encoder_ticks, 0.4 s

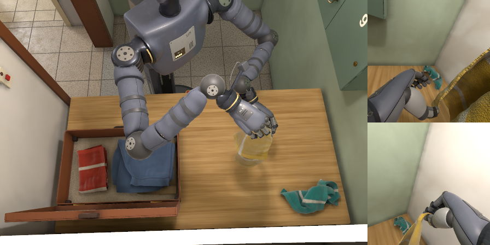R joints 89 32 -55 111 46 -85 75, 584 -51 557, 40 37 -84, 91 -7 41, 0, tips 14 45 124, 22 53 126, 3 50 126, -12 47 122, -28 49 109. L joints 41 33 -66 118 -7 -78 138, 566 57 244, 58 -59 -56, -71 -71 0, 60, tips 15 -9 124, 21 -84 126, 4 -84 126, -13 -85 122, -28 -87 109. Torso joints 798. Base. Camera 661 -430 1402, -28 21 -94, 65 76 -2
3057,2413,1421,3316,2576,1082,2902,0,14,45,124,22,53,126,3,50,126,-12,47,122,-28,49,109,2514,2424,1301,3395,1965,1165,3613,60,15,-9,124,21,-84,126,4,-84,126,-13,-85,122,-28,-87,109,798,0,0,2048

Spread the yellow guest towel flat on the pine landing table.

3058,2413,1421,3316,2576,1081,2903,0,22,88,96,18,24,112,6,36,118,-12,47,122,-28,50,109,2502,2404,1298,3402,1935,1117,3626,60,15,-9,124,21,-84,126,4,-84,126,-13,-85,122,-28,-87,109,798,0,0,2048
